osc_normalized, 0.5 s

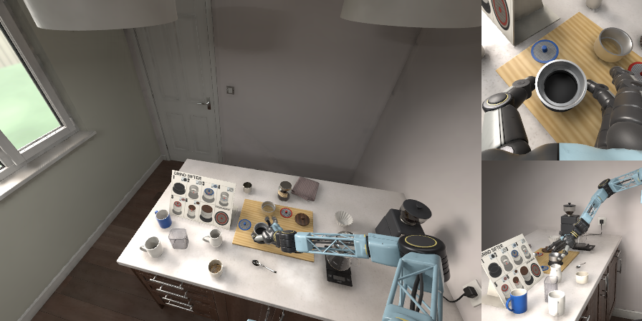R 709 227 72, 55 45 -70, 65 -76 2, 87, tips 0 -57 176, 30 95 176, 0 53 178, -30 95 176. Base. Camera 23 220 1155, 76 15 -64, 19 -98 0

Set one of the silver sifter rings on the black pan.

[-0.002, 0.001, 0.086, 0.000, 0.000, 0.000, -0.18, 0.000, -0.013, 0.006, 0.000, 0.000, 0.000, 0.000, 0.013, -0.004, 0.000, 0.000, 0.000, 0.000, 0.000, 0.000]
